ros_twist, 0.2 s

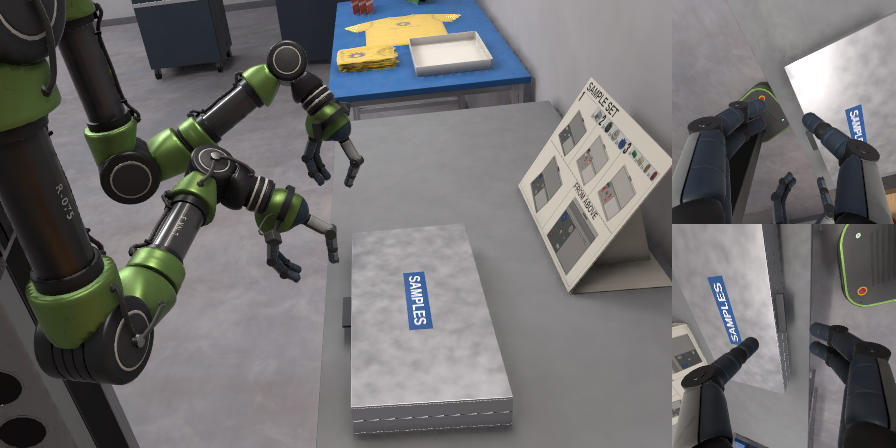R 361 33 166, 32 -8 -94, -91 24 -33, 56, tips 0 -37 145, 12 36 146, -12 36 146. L 453 220 221, 0 0 -100, 71 -70 0, 40, tips 0 29 145, 12 -28 147, -12 -28 146. Base. Camera 276 -832 778, 13 84 -53, 97 -23 -12

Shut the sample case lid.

finished: true
